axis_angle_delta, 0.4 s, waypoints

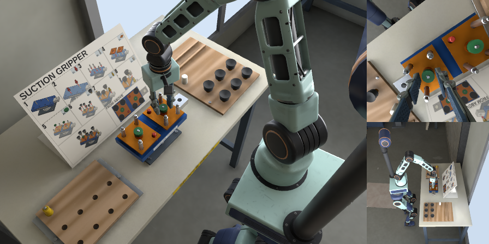R 435 -59 938, 0 0 -100, 45 89 0, 38. Base. Camera 43 483 1794, 29 -50 -82, -86 -51 0

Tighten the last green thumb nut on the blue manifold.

position: 0.0 0.1 0.0; rotation: 0.00 0.00 -1.00 32.3; gripper: 0.0
base: 0.0 0.0 0.0
